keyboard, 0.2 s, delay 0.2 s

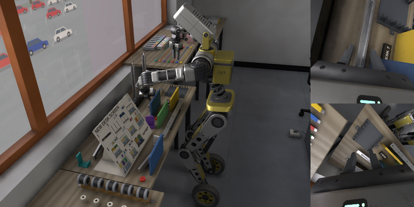R 128 775 2062, 0 100 0, 58 0 -81, 34. L -60 1019 1861, 38 80 47, 92 -25 -31, 48. Base. Camera 1055, -2 50 87, 100 4 0

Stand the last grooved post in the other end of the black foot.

L> w1
